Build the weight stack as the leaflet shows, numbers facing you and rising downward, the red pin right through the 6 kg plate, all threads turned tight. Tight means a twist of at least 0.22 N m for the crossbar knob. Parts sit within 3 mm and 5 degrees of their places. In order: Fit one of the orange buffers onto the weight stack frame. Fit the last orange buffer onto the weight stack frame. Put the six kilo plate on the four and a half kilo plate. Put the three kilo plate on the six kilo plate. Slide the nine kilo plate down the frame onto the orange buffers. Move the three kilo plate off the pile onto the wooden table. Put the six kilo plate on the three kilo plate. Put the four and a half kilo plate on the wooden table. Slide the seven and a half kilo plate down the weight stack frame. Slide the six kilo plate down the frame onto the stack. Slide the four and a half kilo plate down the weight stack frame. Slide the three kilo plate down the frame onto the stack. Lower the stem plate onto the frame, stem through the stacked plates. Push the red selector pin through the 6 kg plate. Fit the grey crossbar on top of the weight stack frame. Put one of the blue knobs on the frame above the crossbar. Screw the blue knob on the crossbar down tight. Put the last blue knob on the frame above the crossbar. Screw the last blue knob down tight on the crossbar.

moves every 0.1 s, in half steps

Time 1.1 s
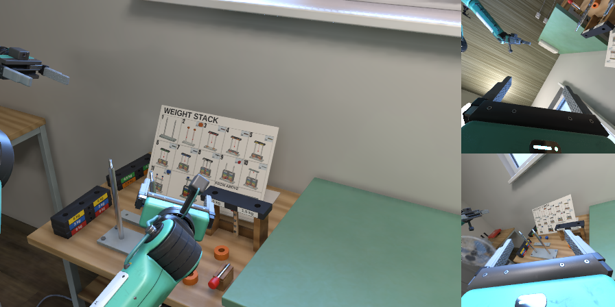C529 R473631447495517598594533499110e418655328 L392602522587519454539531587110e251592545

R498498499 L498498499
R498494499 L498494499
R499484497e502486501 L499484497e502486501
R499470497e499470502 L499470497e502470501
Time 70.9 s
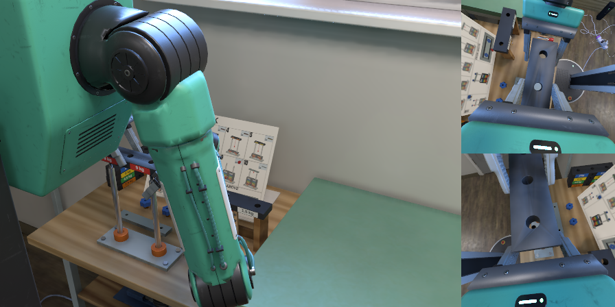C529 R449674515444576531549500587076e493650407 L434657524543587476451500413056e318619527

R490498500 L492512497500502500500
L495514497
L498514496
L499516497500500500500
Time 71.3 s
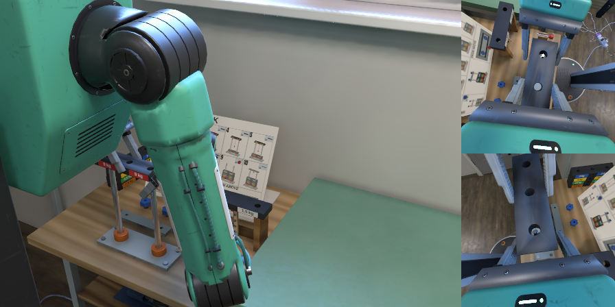C529 R448674516444577532549500587076e492650408 L433661524543587476451500413056e318620526

L499516497
L499514497
L499514497
L498514496
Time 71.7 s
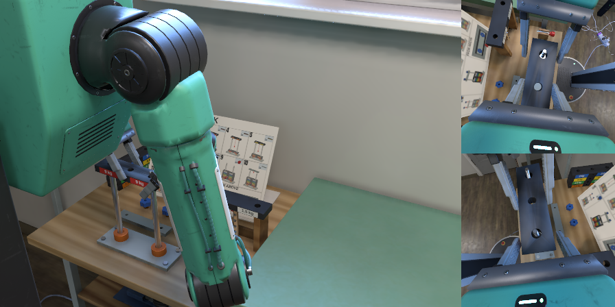C529 R448674516444577532549500587076e492650408 L433667524542587476451500413056e318621524

L499514497
L499512497
R499498497500500500460 L499506497
R499498497500500500460 L499496497
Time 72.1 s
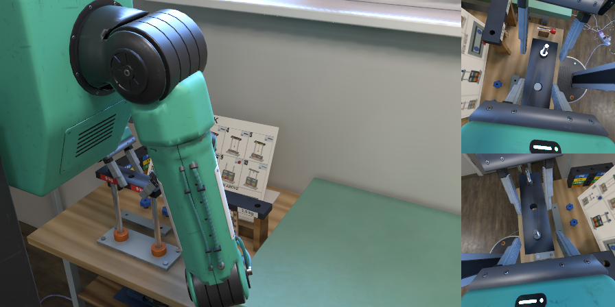C529 R448674516444577532549500587075e492650408 L433672524542587476451500413056e318622523

R499498497500500500460
R501498496500500500460
R501498496500500500490
R501498496500500500490
R501500496500500500490 L498490499
hold
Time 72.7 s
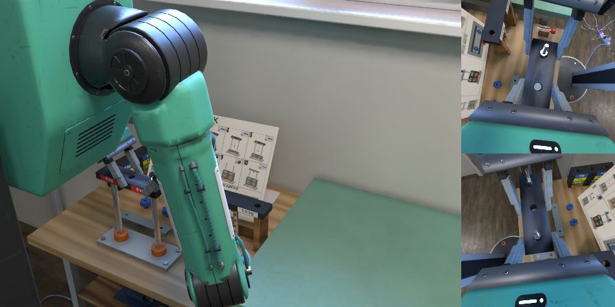C529 R448674516444577532550501587056e492650408 L433672524542587476450500413056e318622523

hold
R502498497
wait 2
R501498496 L499496497
L499510497500500500514
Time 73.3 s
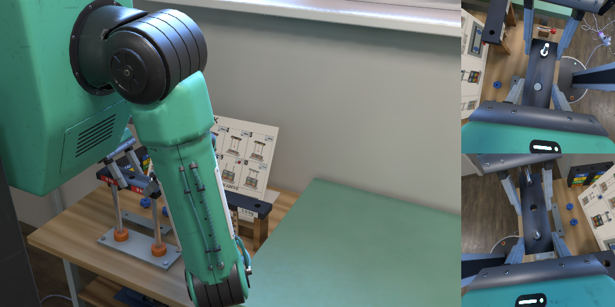C529 R448674516445577531550501587056e492650408 L433673524543587475450500413060e318623523

L499510497
hold
hold
L495500497
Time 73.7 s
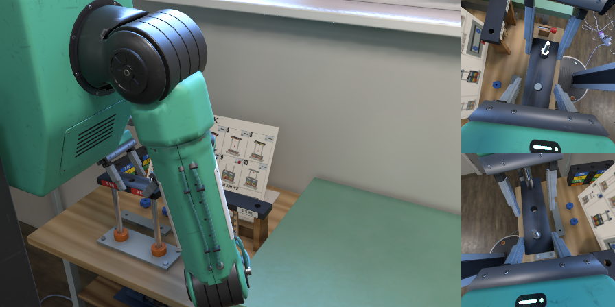C529 R448675516445577531550501586056e492650408 L433674524542587476451500413070e318623522

L474498509
L451498525499500497500
R499492497502498501500 L440500531495500489500e442464489
L442504528490500483500
